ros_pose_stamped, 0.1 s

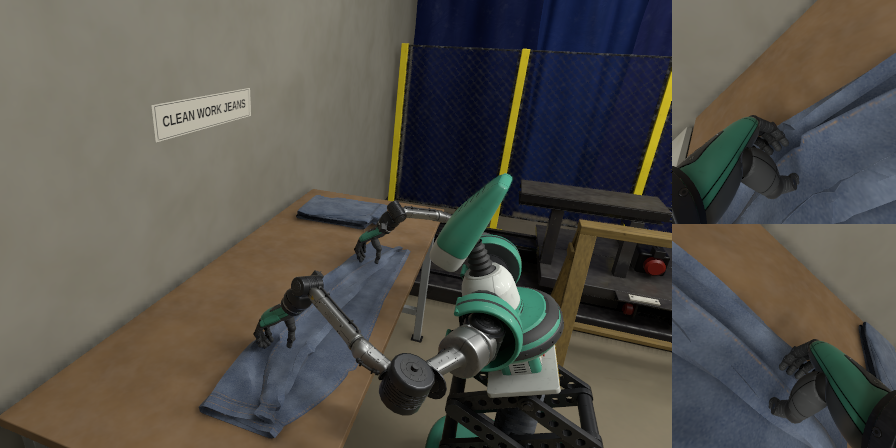R 551 -249 841, -9 1 -100, 99 -6 -9, 44, tips 14 17 124, 21 76 126, 4 76 125, -13 77 122, -28 79 109. L 634 324 844, -9 0 -100, -100 2 9, 44, tips 15 -18 124, 21 -76 125, 4 -76 125, -13 -77 122, -27 -79 110. Base. Camera 166 1230 1620, 31 -87 -39, -94 -35 4
right_pose: {position: {x: 0.5505, y: -0.2486, z: 0.8409}, orientation: {x: -0.729, y: -0.683, z: 0.031, w: 0.033}}
right_gripper: {position: 0.0441}
right_thumb: {thumb_x: 0.0144, thumb_y: 0.0172, thumb_z: 0.1242}
right_index: {index_x: 0.0212, index_y: 0.0760, index_z: 0.1257}
right_middle: {middle_x: 0.0040, middle_y: 0.0765, middle_z: 0.1255}
right_ring: {ring_x: -0.0128, ring_y: 0.0767, ring_z: 0.1218}
right_little: {little_x: -0.0278, little_y: 0.0793, little_z: 0.1089}
left_pose: {position: {x: 0.6338, y: 0.3239, z: 0.8436}, orientation: {x: 0.700, y: -0.713, z: -0.031, w: 0.030}}
left_gripper: {position: 0.0435}
left_thumb: {thumb_x: 0.0146, thumb_y: -0.0175, thumb_z: 0.1243}
left_index: {index_x: 0.0210, index_y: -0.0759, index_z: 0.1251}
left_middle: {middle_x: 0.0041, middle_y: -0.0763, middle_z: 0.1251}
left_ring: {ring_x: -0.0126, ring_y: -0.0768, ring_z: 0.1216}
left_little: {little_x: -0.0275, little_y: -0.0790, little_z: 0.1095}
base: {forward: 0.0000, left: 0.0000, turn_left: 0.000}

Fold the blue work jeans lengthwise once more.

right_pose: {position: {x: 0.5504, y: -0.2477, z: 0.8304}, orientation: {x: -0.729, y: -0.683, z: 0.031, w: 0.033}}
right_gripper: {position: 0.0442}
right_thumb: {thumb_x: 0.0145, thumb_y: 0.0168, thumb_z: 0.1242}
right_index: {index_x: 0.0211, index_y: 0.0762, index_z: 0.1257}
right_middle: {middle_x: 0.0040, middle_y: 0.0767, middle_z: 0.1255}
right_ring: {ring_x: -0.0128, ring_y: 0.0765, ring_z: 0.1218}
right_little: {little_x: -0.0277, little_y: 0.0791, little_z: 0.1089}
left_pose: {position: {x: 0.6328, y: 0.3243, z: 0.8321}, orientation: {x: 0.700, y: -0.713, z: -0.030, w: 0.030}}
left_gripper: {position: 0.0437}
left_thumb: {thumb_x: 0.0146, thumb_y: -0.0172, thumb_z: 0.1243}
left_index: {index_x: 0.0210, index_y: -0.0761, index_z: 0.1251}
left_middle: {middle_x: 0.0041, middle_y: -0.0768, middle_z: 0.1248}
left_ring: {ring_x: -0.0126, ring_y: -0.0766, ring_z: 0.1215}
left_little: {little_x: -0.0274, little_y: -0.0789, little_z: 0.1095}
